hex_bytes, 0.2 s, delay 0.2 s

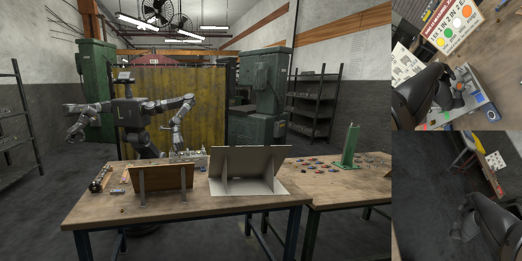R -784 387 1156, -8 99 8, -68 0 -73, 18, tips 17 24 107, 17 70 108, 6 43 74, -10 40 66, -22 39 60. L -136 481 1204, 10 99 2, -14 0 99, 18, tips 17 -24 106, 17 -70 108, 6 -44 68, -10 -41 60, -22 -40 54. Base. Camera 590, 0 26 97, 100 1 0

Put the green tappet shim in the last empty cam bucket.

800800800800800800D0B8008008008008008008008008008008008008008008007FE7FE7DC800800800CF780080080080180E80180080980C8017F881880A7FF80E800800800
